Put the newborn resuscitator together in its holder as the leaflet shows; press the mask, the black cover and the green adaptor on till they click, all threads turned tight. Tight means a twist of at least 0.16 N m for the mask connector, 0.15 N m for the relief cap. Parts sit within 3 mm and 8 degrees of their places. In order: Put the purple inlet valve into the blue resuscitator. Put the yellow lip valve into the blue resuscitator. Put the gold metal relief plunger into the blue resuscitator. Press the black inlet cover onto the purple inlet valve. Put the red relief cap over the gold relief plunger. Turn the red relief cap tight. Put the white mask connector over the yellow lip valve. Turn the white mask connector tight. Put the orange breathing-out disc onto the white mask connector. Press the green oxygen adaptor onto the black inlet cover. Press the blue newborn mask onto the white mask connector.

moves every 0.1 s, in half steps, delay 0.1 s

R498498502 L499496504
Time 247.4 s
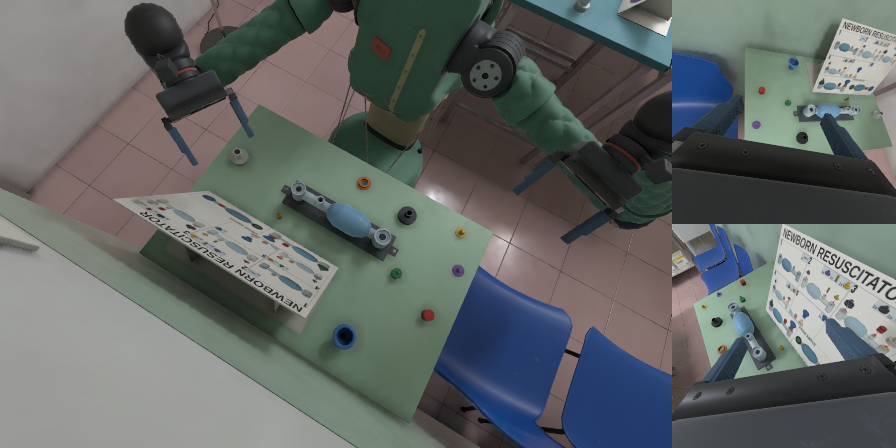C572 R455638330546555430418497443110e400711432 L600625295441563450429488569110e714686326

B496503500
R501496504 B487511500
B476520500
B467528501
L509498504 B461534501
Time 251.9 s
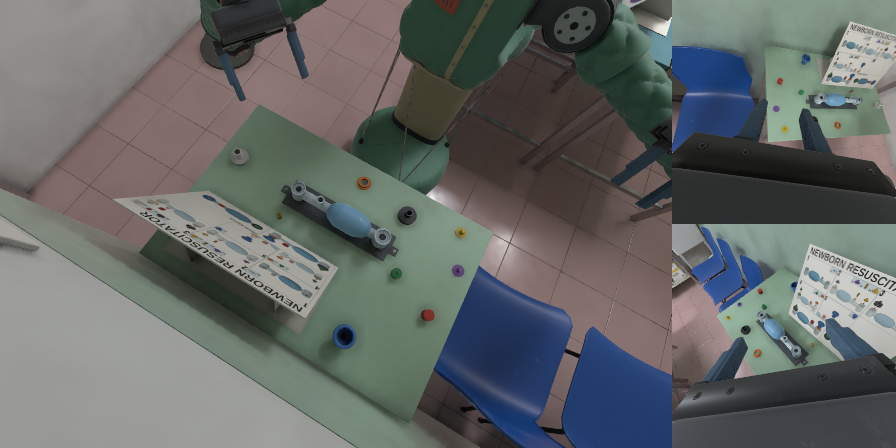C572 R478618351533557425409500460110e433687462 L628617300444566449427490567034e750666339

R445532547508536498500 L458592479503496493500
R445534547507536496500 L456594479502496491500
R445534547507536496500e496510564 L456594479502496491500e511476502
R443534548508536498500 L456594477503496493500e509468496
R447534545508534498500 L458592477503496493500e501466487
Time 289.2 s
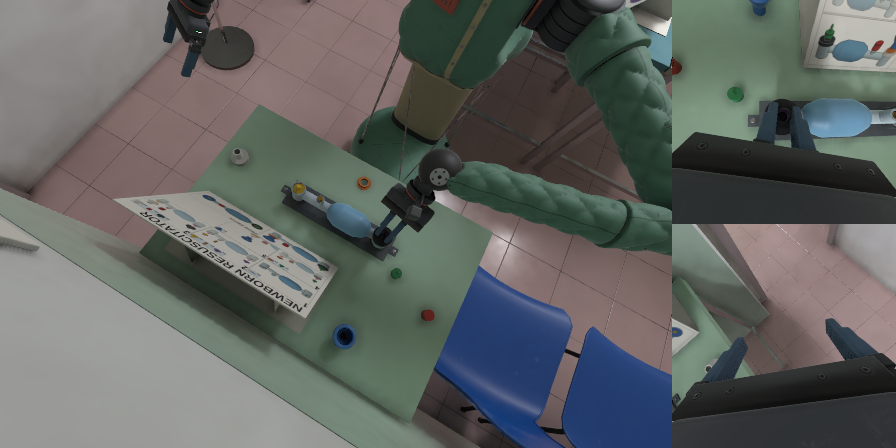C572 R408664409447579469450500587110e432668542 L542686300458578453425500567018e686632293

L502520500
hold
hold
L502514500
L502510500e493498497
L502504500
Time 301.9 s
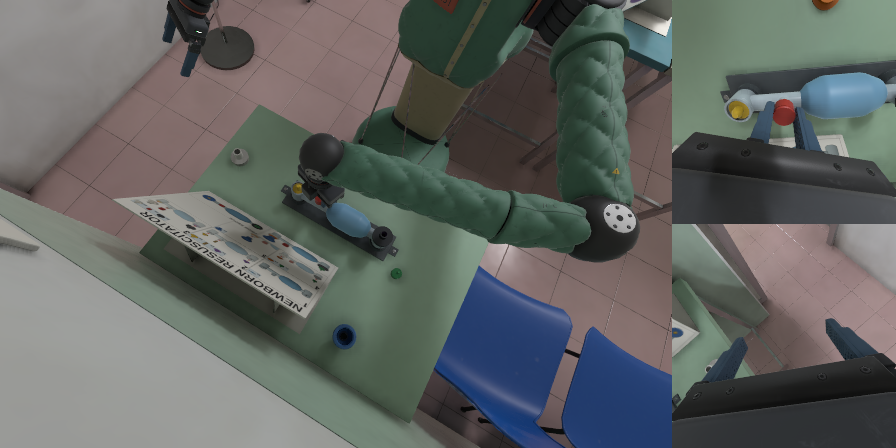C572 R408664409447579469450500587110e432668542 L502687325500600500551500414027e624623291

L502500500500600500500
L502500500500562500500
L502500502500522500500
hold
hold
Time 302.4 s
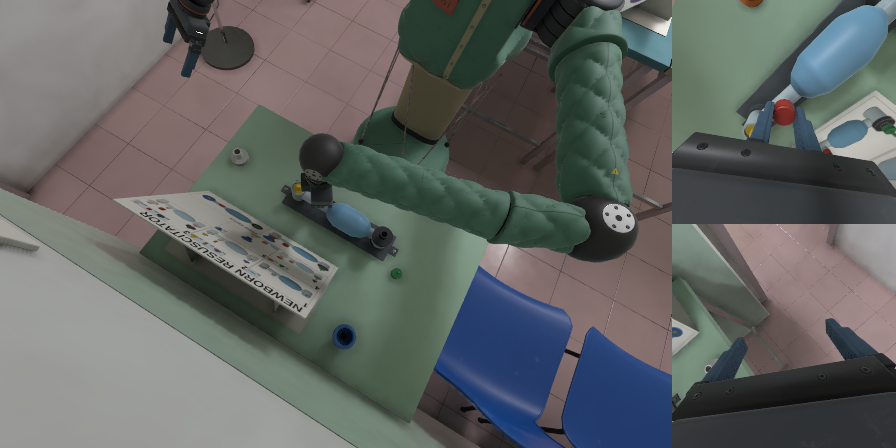C572 R408664409447579469450500587110e432668542 L502687325500600500505500400027e624623291

L502498502
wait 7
L502498502500500500510
hold
hold
hold
L504494499500490500500
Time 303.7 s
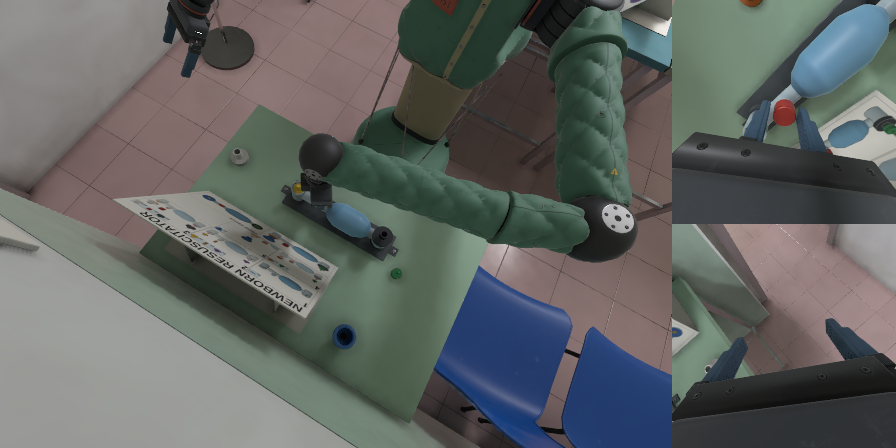C572 R408664409447579469450500587110e432668542 L502687325500600500505500400037e624623291

L504496499500454500500
L504500501500418500500
L504500501500402500500
L502498500500400500500e488498503
L502496500500400500500
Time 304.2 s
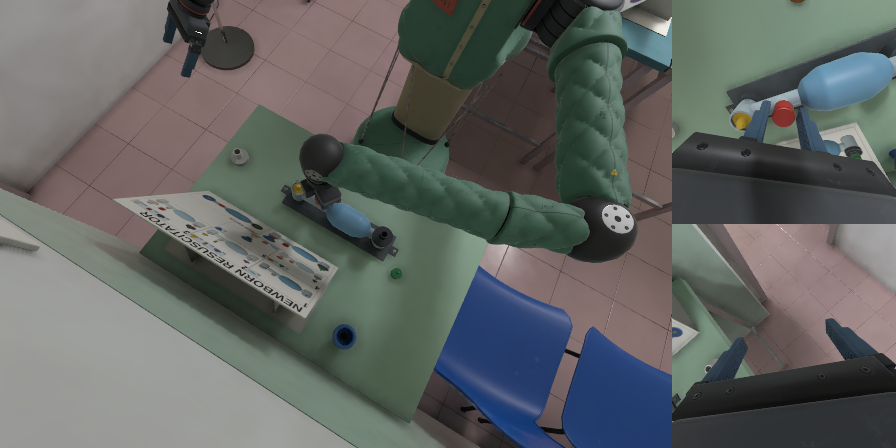C572 R408664409447579469450500587110e432668542 L503687325500600500562500422037e624622291

L502496502498398500500
L502496502498398500500
L502496502500400500500
L504498499500398502500
L504498499500398502500e490500502
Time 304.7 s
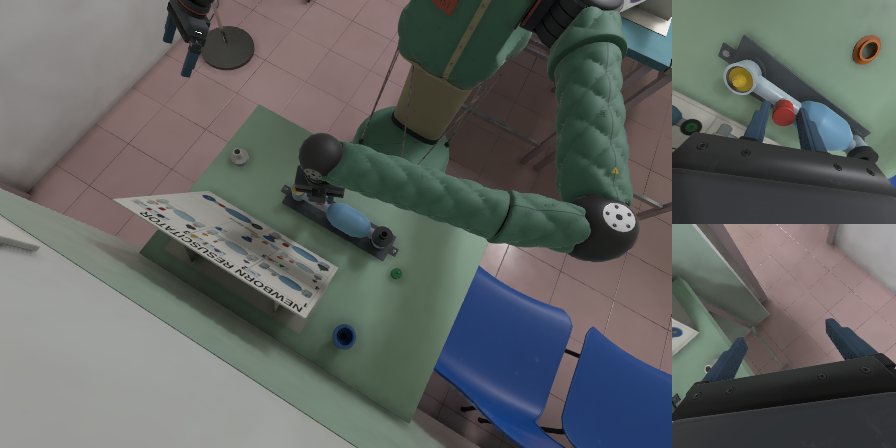C572 R408664409447579469450500587110e432668542 L503687325500600500600500506037e624622291

L502496502500396500500
L500496502500398500500
L502498502500400500500
L504498499500398500500
L504498499500396500500
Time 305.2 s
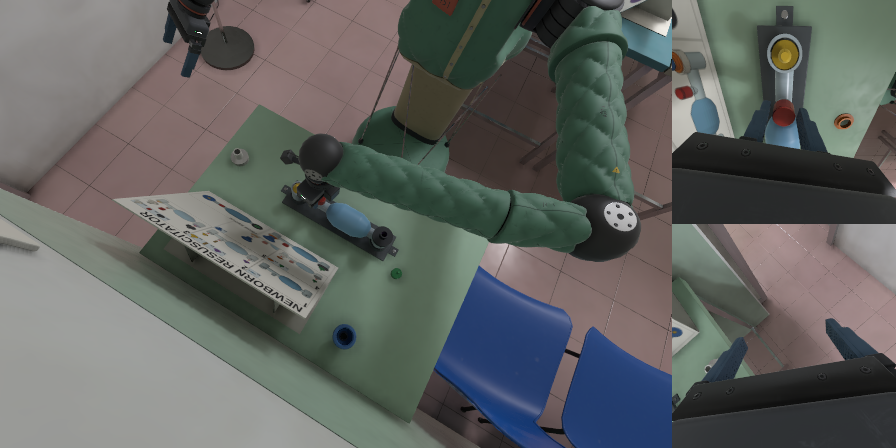C572 R408664409447579469450500587110e432668542 L503687325500600500551500586037e624621291

L502496502498398500500e488496503
L502496502498398500500
L502496502500398502500
L502498502500398502500
L502498500500398500500
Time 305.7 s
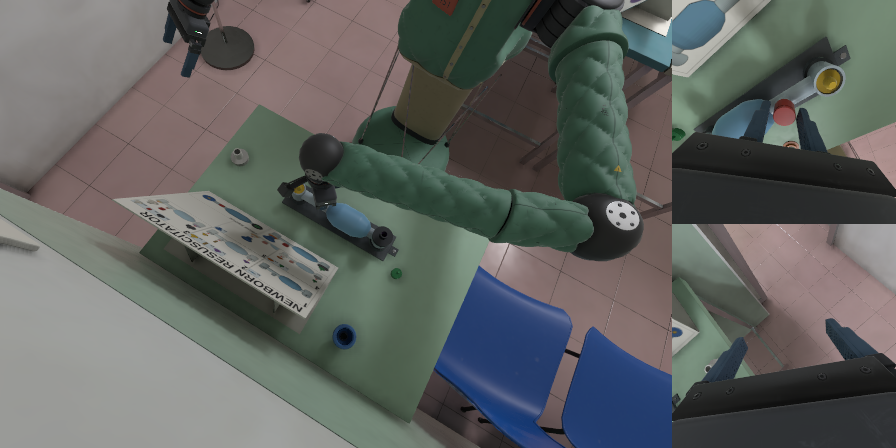C572 R408664409447579469450500587110e432668542 L503687325500600500458500591037e624621291

L502498502500398500500e488498503
L502498502500398500500
L502496502500398500500
L504496501500396500500
L504496499500398500500e490498502
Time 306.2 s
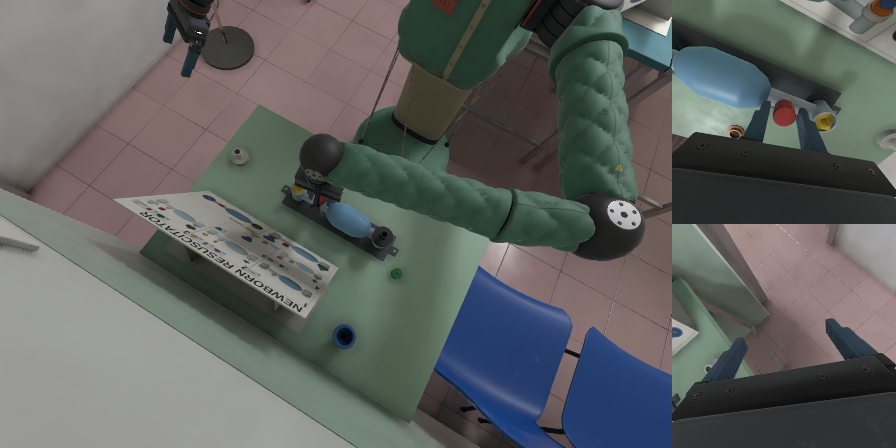C572 R408664409447579469450500587110e432668542 L503687325500600500401500516037e624620291

L502498500500406500500
L502498502500440500500
L502498502500478500500
hold
L502496500500500500463
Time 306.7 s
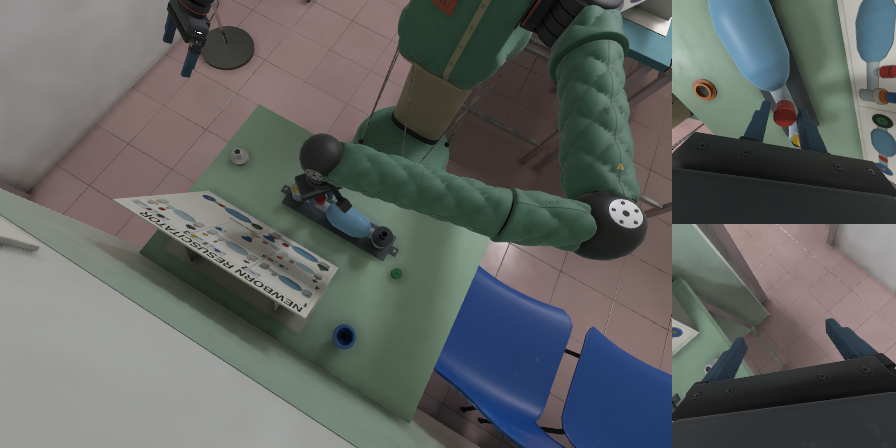C572 R408664409447579469450500587110e432668542 L503687325500600500408500462037e624619291

hold
hold
hold
hold
hold
L502498502500508500500
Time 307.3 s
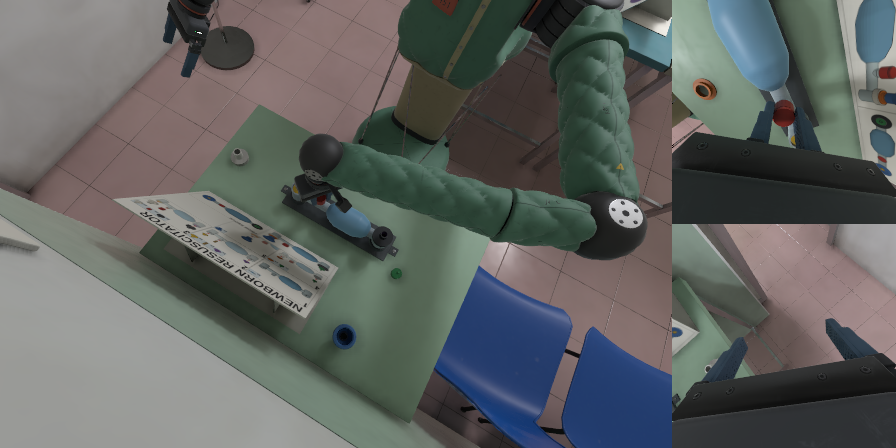C572 R408664409447579469450500587110e432668542 L503687325500600500408500462027e624619291

L502498502500544500500
L504498501500582500500
L504498501500600500500
L502498502500602500500e488504503
Re500508492 L502498502500602500500
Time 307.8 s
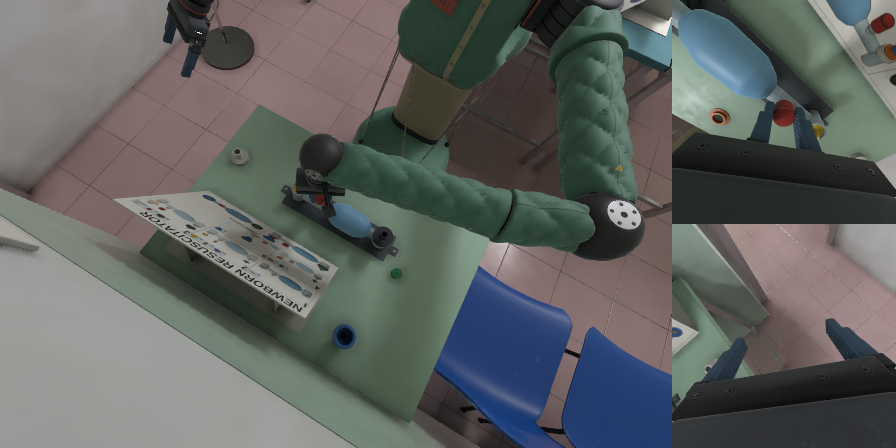C572 R408664409447579469450500587110e432669542 L503687325500600500402500522027e624619291

L502498502500602500500
L502498502500604500500
L504498501500604500500
L504498501500604500500
L504498501500604500500
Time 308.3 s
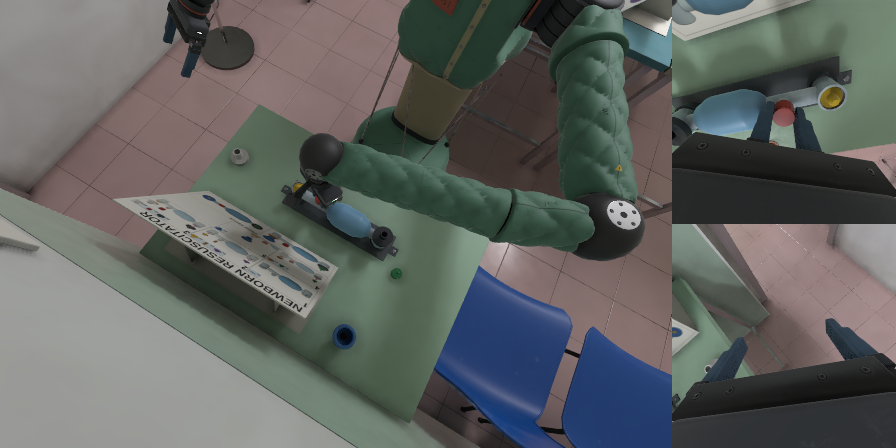C572 R408664409447579469450500587110e432668542 L503687325500600499463500593027e624620291

L502498500502600500500
L502498500502602500500
L502498502500604500500e488502503
L502498502500602500500
L502498500500604500500
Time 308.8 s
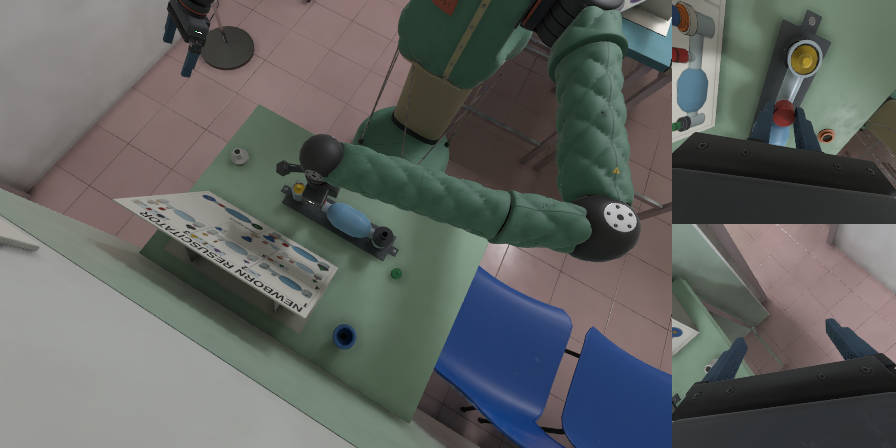C572 R408664409447579469450500587110e432669542 L503687325500600500563500578027e624621291

L502498500500604500500
L504498501500602500500
L504498501500602500500e488502503
Re501504494 L502498502500602500500
L502498500500602500500
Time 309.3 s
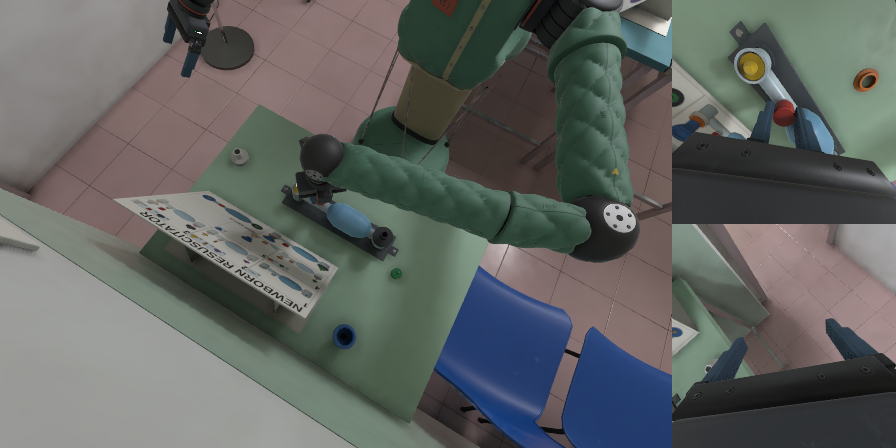C572 R408664409447579469450500587110e432669542 L503687325500600500600500501027e624621291

L502498500500600500500
L502498500500604500500
L502498502500604500500
L502498502500604500500
L502498502500604500500
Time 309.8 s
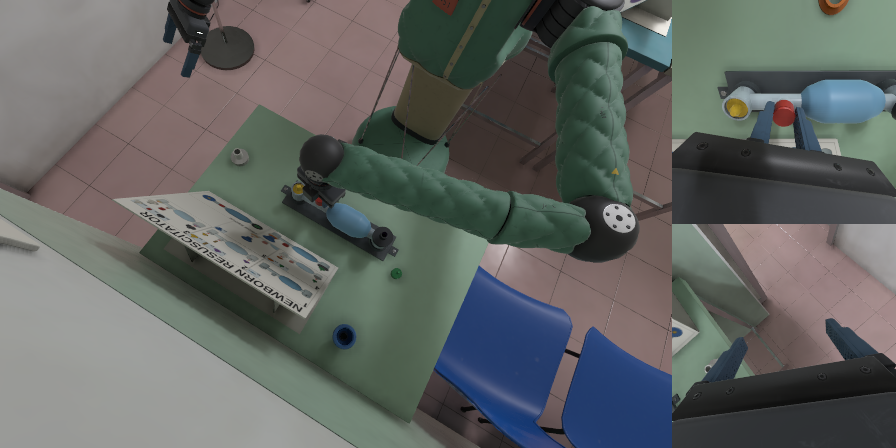C572 R408664409447579469450500587110e432668542 L503688325500600500549500413027e624623291

L502498502500594500500
L502498502500560500500
L502498502500520500500
hold
hold
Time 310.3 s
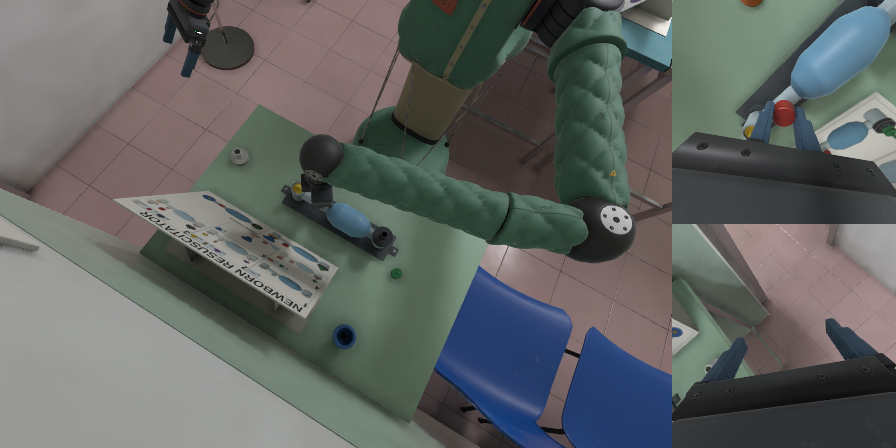C572 R408664409447579469450500587110e432668542 L503688325500600500506500400027e624624291

hold
L504498499500500500510
hold
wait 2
L502496502500494500500
L502496502500458500500e486496503
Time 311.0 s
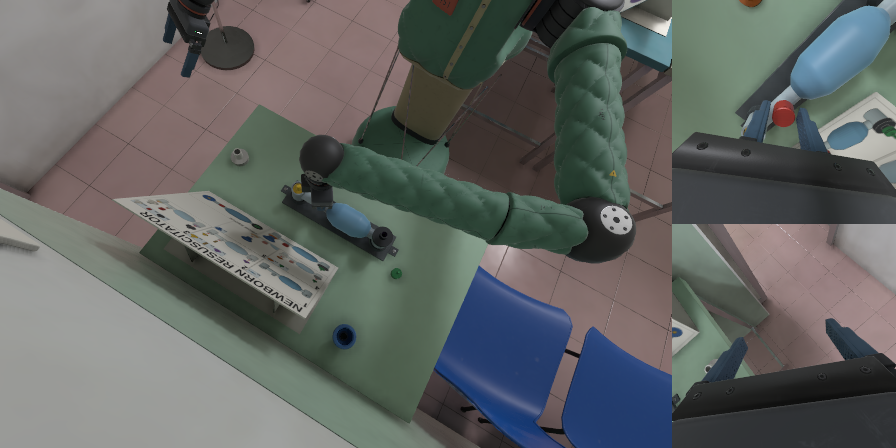C572 R408664409447579469450500587110e432668542 L503688325500600500508500400037e624624291

L502496502500418500500
L502496502498400500500
L502498500498396500500
L502498500500398500500
L502496502500398502500e492500502
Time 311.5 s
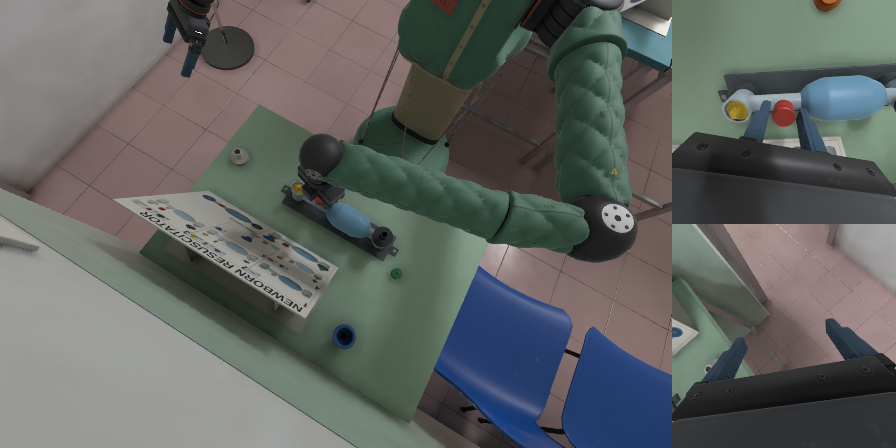C572 R408664409447579469450500587110e432668542 L503688325501600500581499442037e624623291

L502496502500396502500
L502496502500396500500
L502498500500398500500
L502498500500400500500
L504496499500400500500e490498502
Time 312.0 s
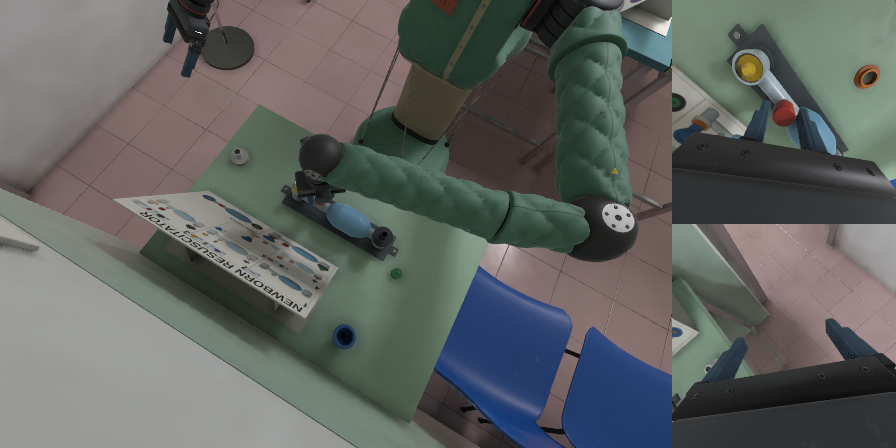C572 R408664409447579469450500587110e432668542 L503688325501600500590499543037e624622291

L504496501500398500500
L502496502498396502500
L502498502498398502500
L502498502500398500500
L502498500500398500500e488500503
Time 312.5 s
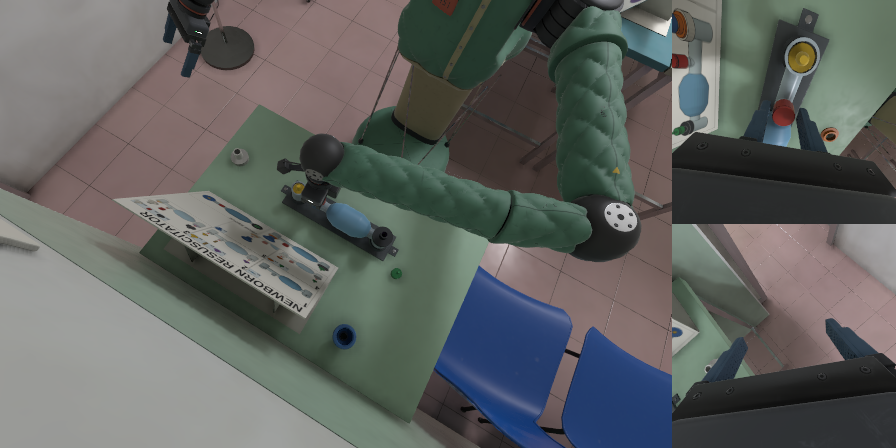C572 R408664409447579469450500587110e432668542 L503688325500600500516500599037e624622291

L502496500500398500500
L502496502500396500500
L504498501500400500500
L504498501500398500500
L502496502500398500500e488496503
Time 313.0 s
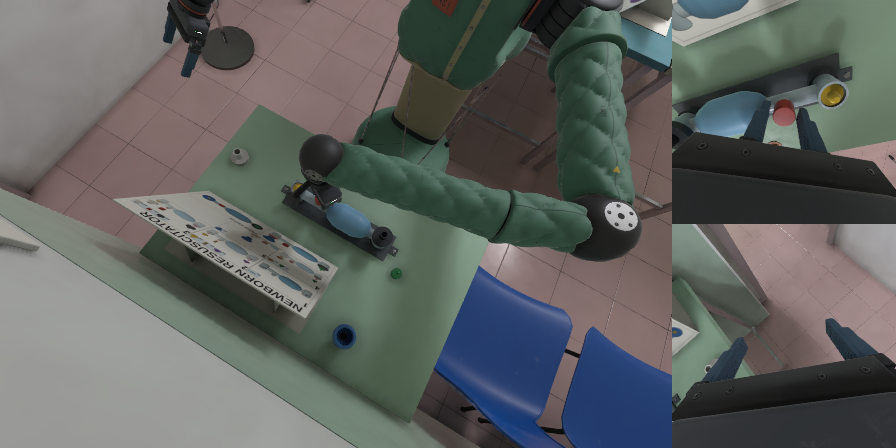C572 R408664409447579469450500587110e432669542 L503688325500600500427500568037e624621291

L502496502500396500500
L502496500498398500500
L502498500498396500500
L502498502500398500500
L504498501500404500500
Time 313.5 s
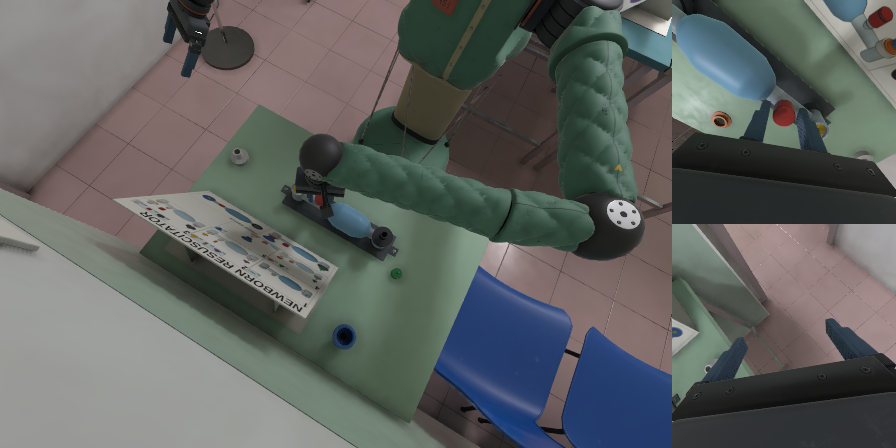C572 R408664409447579469450500587110e432669542 L503688325500600500401500488037e624620291

L504496501500440500500
L502496502500478502500
hold
L502498500500500500462
hold
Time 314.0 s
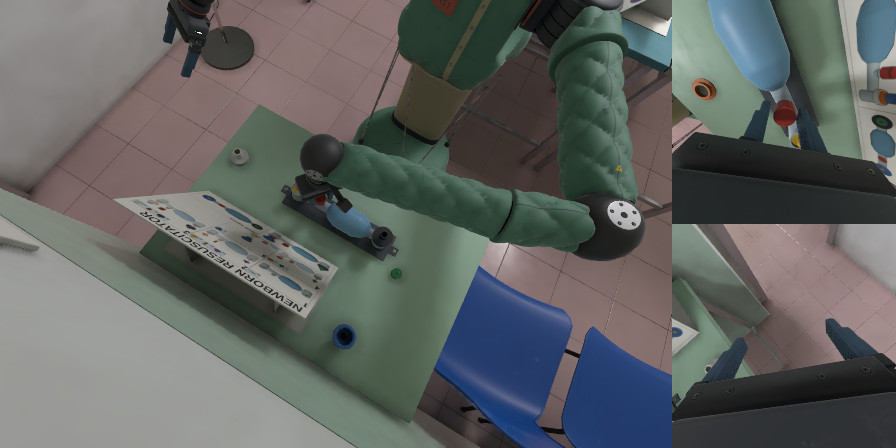C572 R408664409447579469450500587110e432669542 L503688325500600500408500462037e624620291

hold
hold
L502496502500508500500
L502496502500546500500e488498503
L504496501500586500500
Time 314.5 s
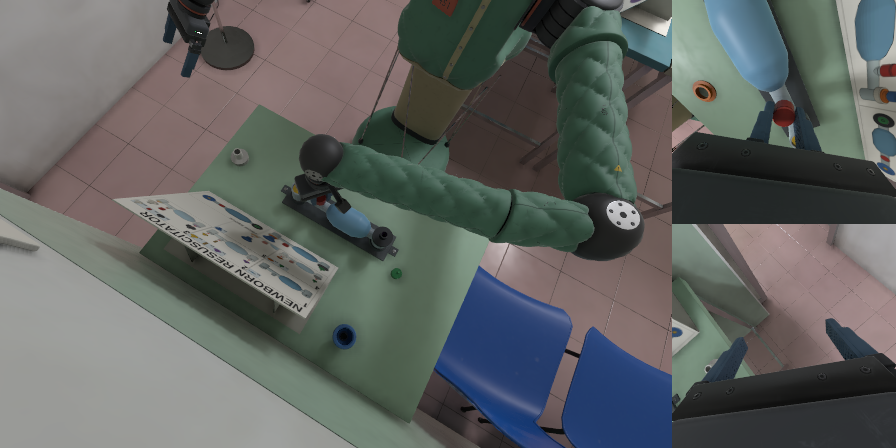C572 R408664409447579469450500587110e432669542 L503688325500600500403500476028e624619291

L504496501500602500500
L502496500500606500500
L502496500500608500500
L502498502500608500500e490506500
Re501504494 L502498502500608500500
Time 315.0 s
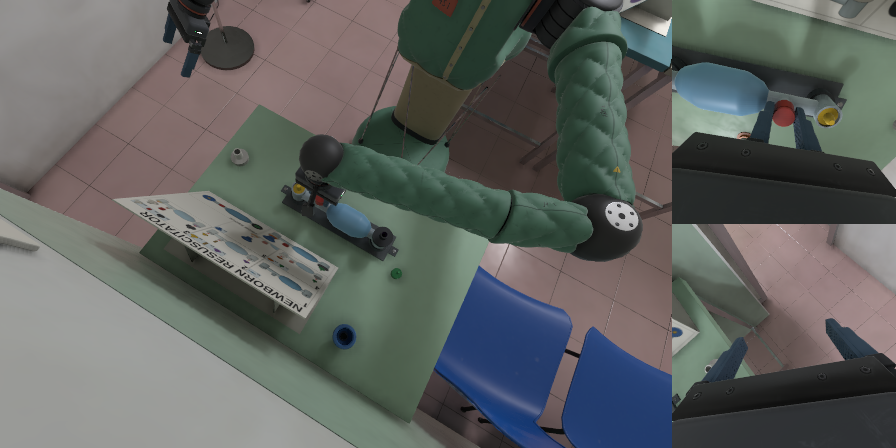C572 R408664409447579469450500587110e432668542 L503688325500600500426500568028e624621291

L504498501500608500500
L504500499500608500500e490508502
L502496500500606500500
L502496502500606500500
L502496502500604500500
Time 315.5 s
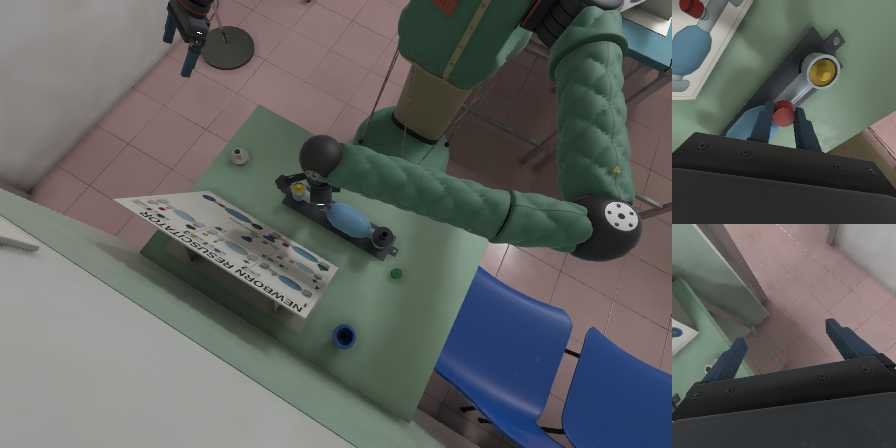C572 R408664409447579469450500587110e432668542 L503688325500600500519500598028e624621291

L502496502500594500500
L502496502500582500500
L502496500500576500500e488500503
L502496500500572500500
L504496501500574500500
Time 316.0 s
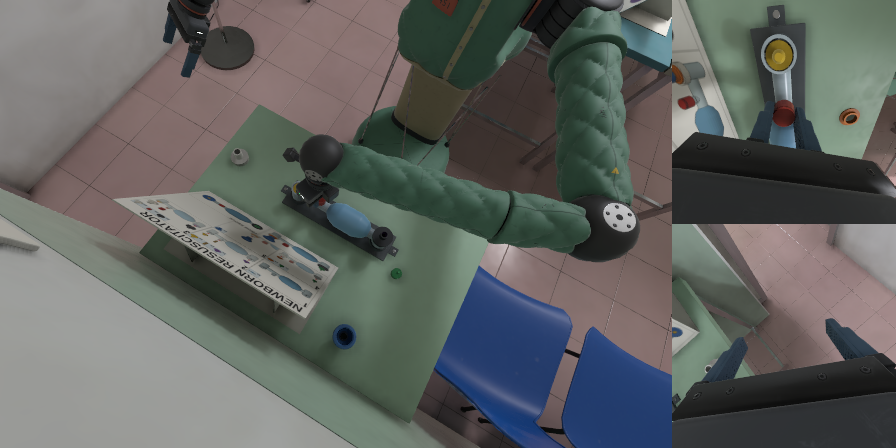C572 R408664409447579469450500587110e432669542 L503688325500600500586500551028e624622291

L504496501500570500500
L502496500500544500500
L502496502500516500500
hold
hold
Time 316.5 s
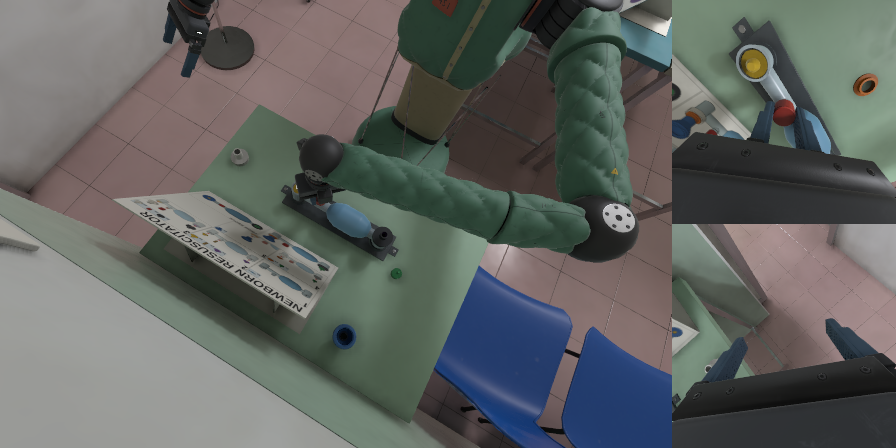C572 R408664409447579469450500587110e432669542 L503688325500600500596500526027e624622291

hold
hold
L502498502500520500500
L502498502500536500500
L502496502500528500500
hold
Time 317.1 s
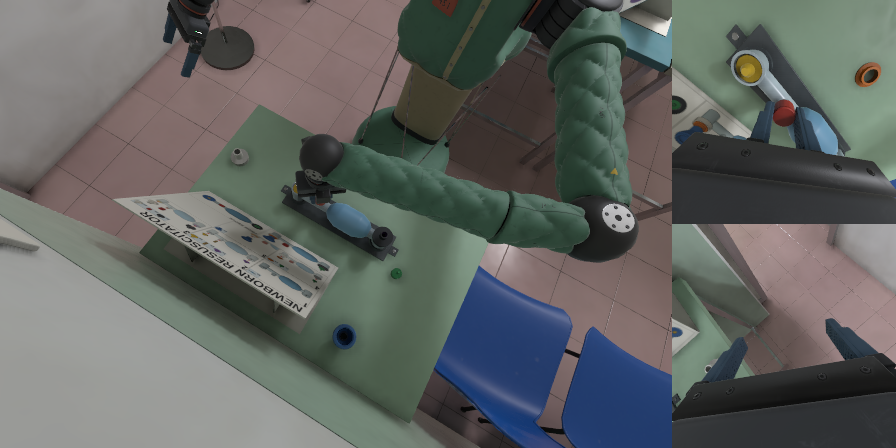C572 R408664409447579469450500587110e432669542 L503688325500600500599500511027e624622291

hold
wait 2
L502496500
hold
hold
L502496500500502500513
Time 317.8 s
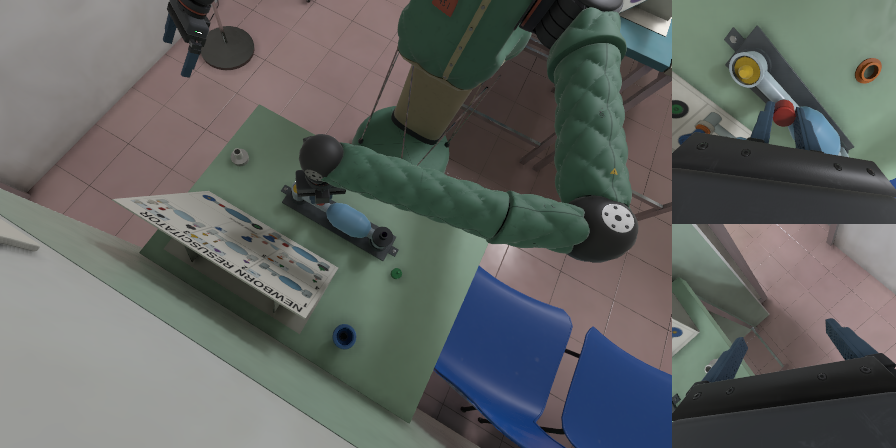C572 R408664409447579469450500587110e432669542 L503688325500600500600500510027e624623291

hold
hold
hold
L502490502
L502474502
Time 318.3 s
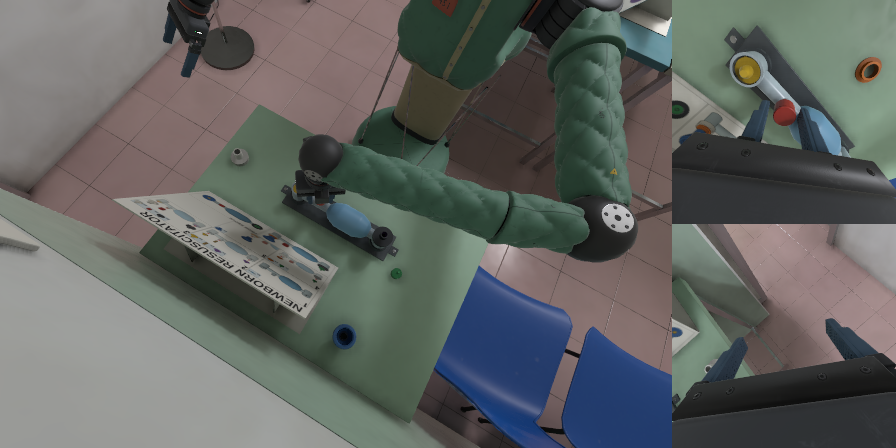C572 R408664409447579469450500587110e432669542 L502687325500600500600500509040e624622291

L499460504500498500505
L492454508500494500500
L477464517500488500500
L461480525500480500500e449492512
L450496534500472500500e434496517
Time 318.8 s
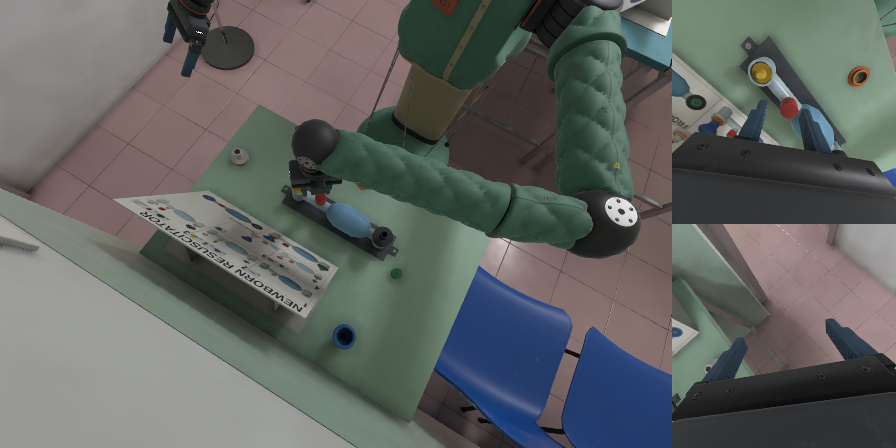C572 R408664409447579469450500587110e432668542 L497679328500600500598500518045e618618293

L445504537500466500500
L441508540500464502500
L439502540498466502500
L439504540498466500500
L440506542500464500500
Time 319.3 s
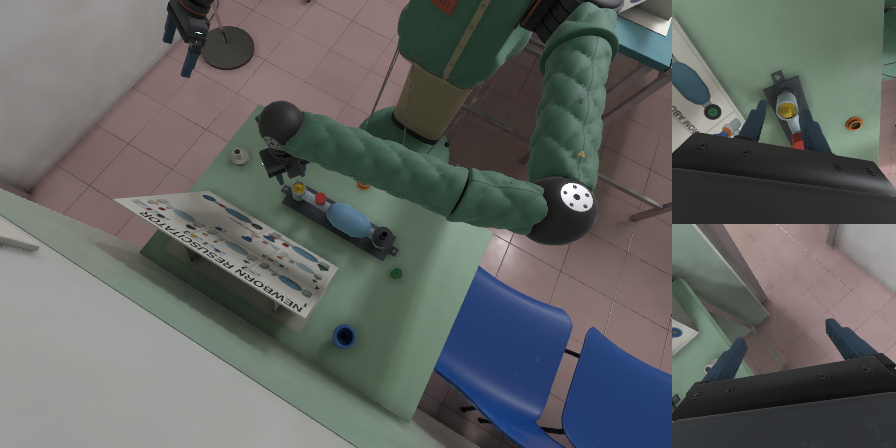C572 R408664409447579469450500587110e432668542 L480681339501600500587500549045e600618299

L441506540500464502500
L441506540500466502500
L439504540500464502500
L439504540500464500500
L441504540498466500500
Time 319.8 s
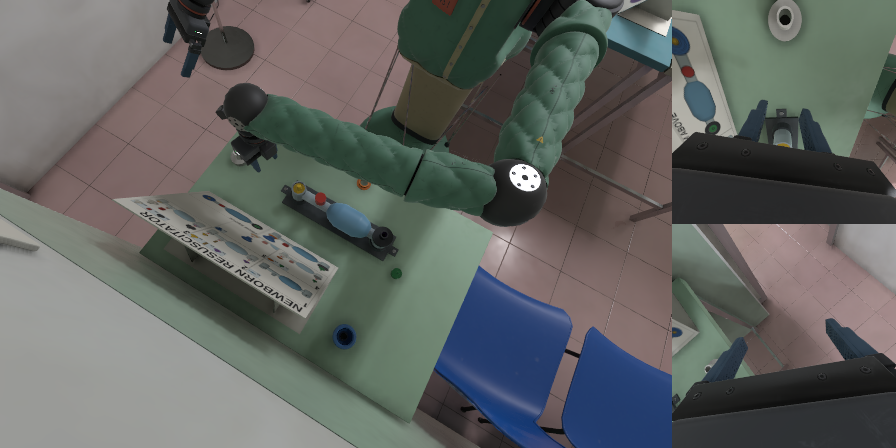C572 R408664409447579469450500587110e432668542 L461683351501600500563499578045e582619307

L439506540498466502500
L443506538500466502500
L443506538500464500500
L450514534498468500500
L463530527498476502500
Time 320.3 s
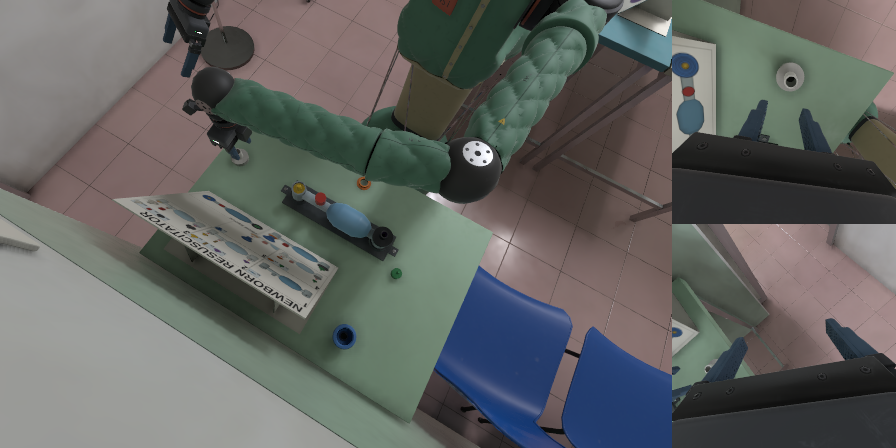C572 R408664409447579469450500587110e432668542 L447686360501600500538500592045e566621319

L479538515500486502500
L491532506500494502500
L501520504
L504506501
hold
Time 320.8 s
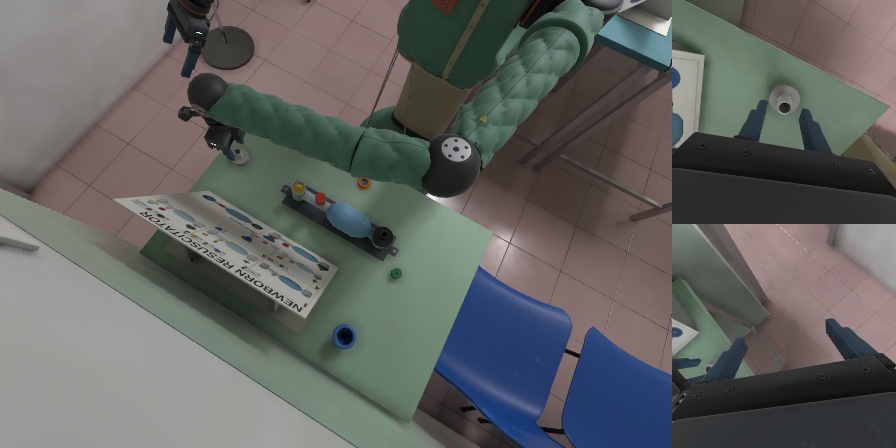C572 R408664409447579469450500587110e432668542 L444694362500600500532500595045e563626321

hold
hold
hold
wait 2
L502512502e486512511
L502528502e488518511
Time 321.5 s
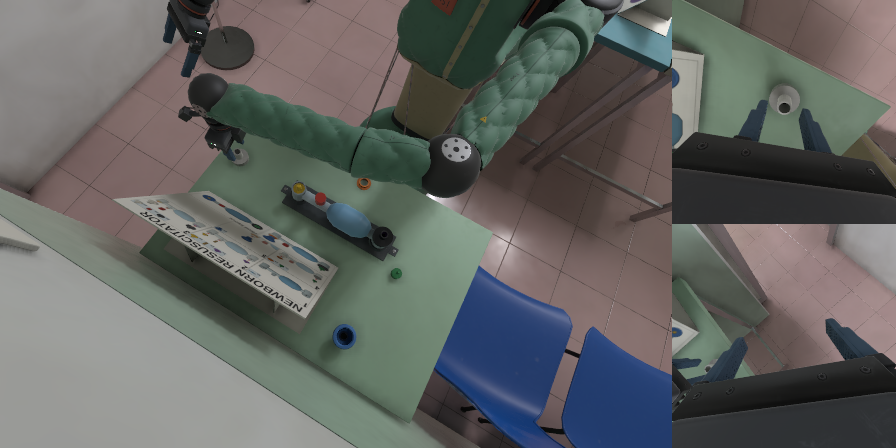C572 R408664409447579469450500587110e432668542 L444695362500600500532500595045e563626321

L502530502
L502526502
L504514501
hold
L502496500
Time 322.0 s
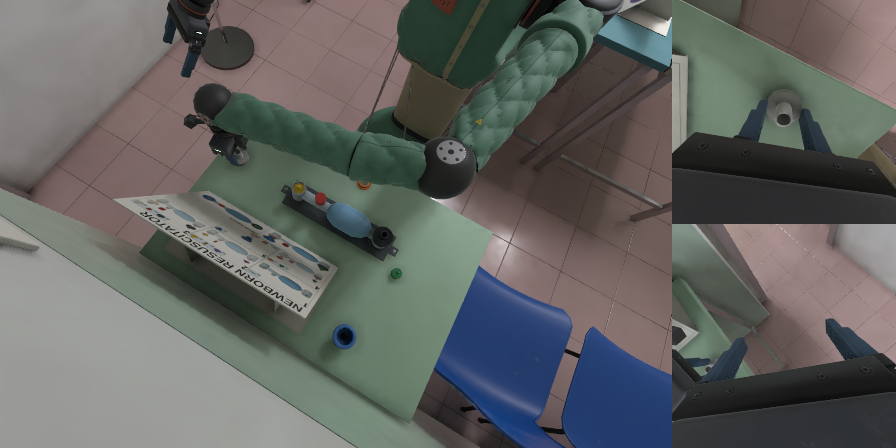C572 R408664409447579469450500587110e432668542 L444701362500600500532500595045e563628321

L502496500500498500460
L502496500500498500460
L502496502500500500460
L502498502500500500478
hold
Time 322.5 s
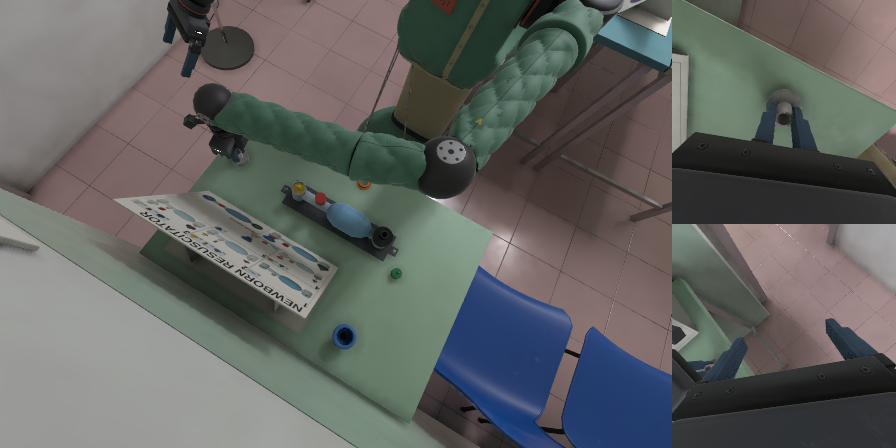C572 R408664409447579469450500587110e432668542 L444701362500600500531500595021e563628321

hold
L504480499
L507462496
L526448486500492500500
L548448475500484500500
L566448458500476500500
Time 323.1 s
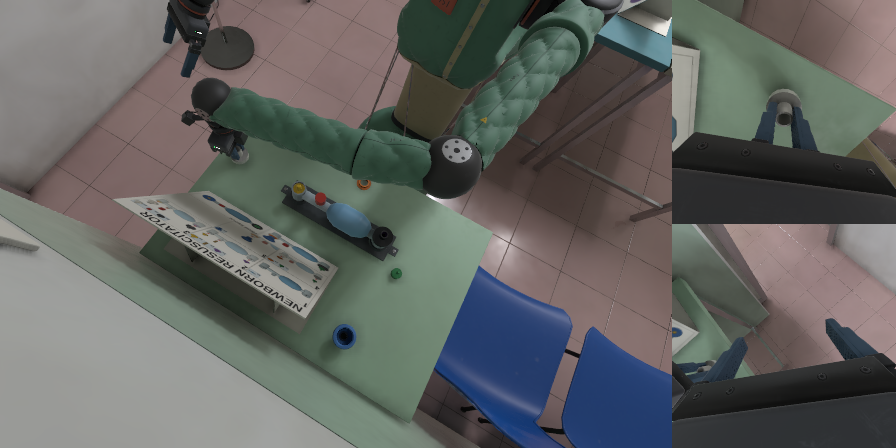C572 R408664409447579469450500587110e432668542 L447694360500600500527500596021e568623317

L581454449500470500500
L589456443500466500500
L590456445500466500500
L590456445502466498500
L586458445502468498500
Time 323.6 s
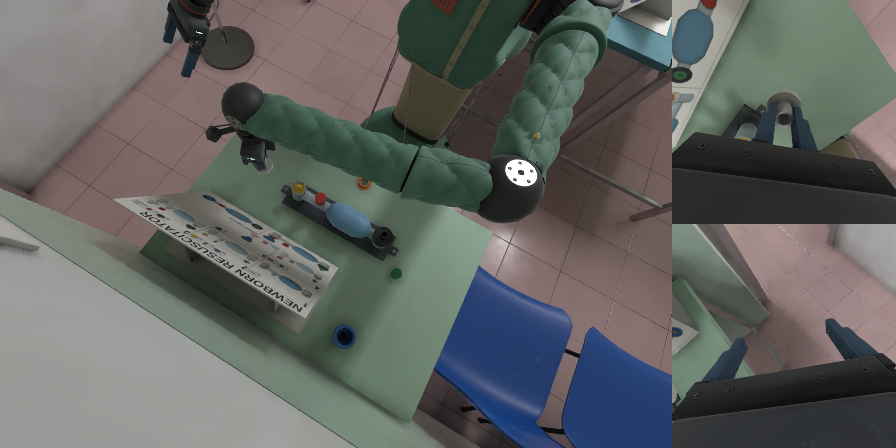C572 R408664409447579469450500587110e432668542 L469682346499600500499500600021e591616303

L581462449500470500500
L574470454500472500500
L556496467500476498500
L534522480500484498500
L517536492
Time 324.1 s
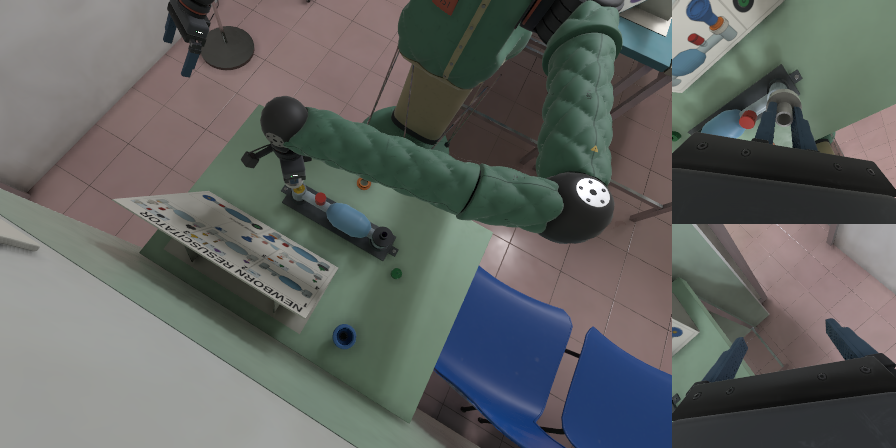C572 R408664409447579469450500587110e432668542 L488678334500600500473500596021e608614296

L505532497500498500500e496520499
L504518499e490512502
Le492508502
hold
hold
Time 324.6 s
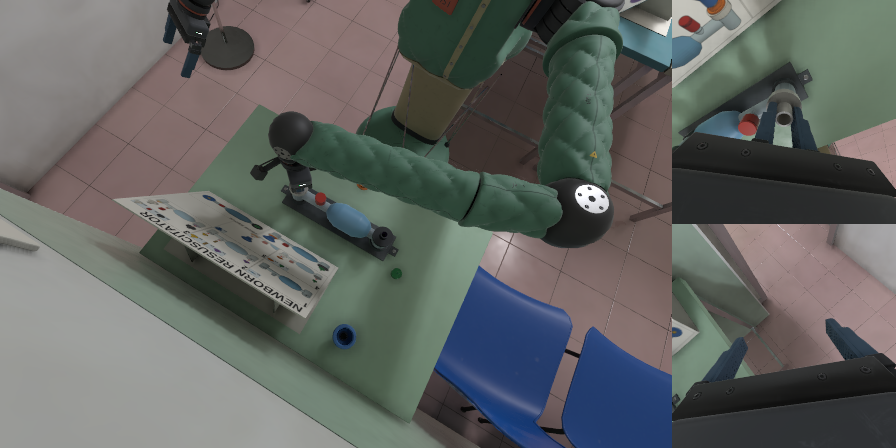C572 R408664409447579469450500587110e432667542 L488683333500600500472500596021e609616295

L502500502
hold
hold
hold
L502498502
L500502502
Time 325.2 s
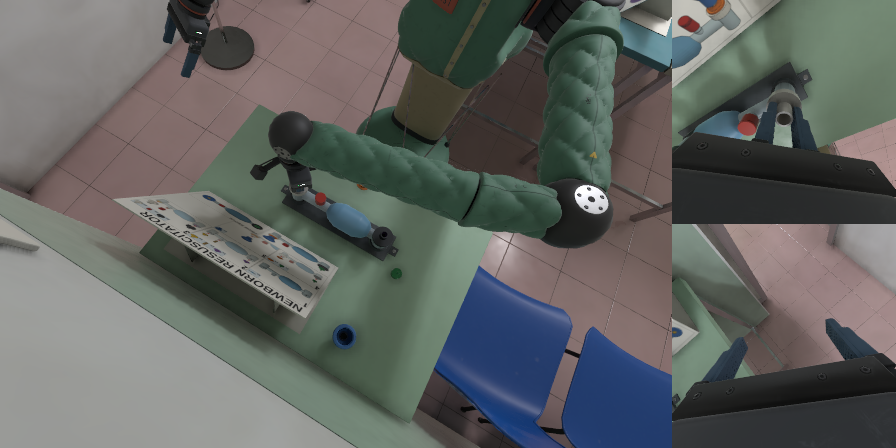C572 R408664409447579469450500587110e432667542 L488683333500600500472500596021e609616295

L500504502
L500502502
L502502502
L502502502
L504502499
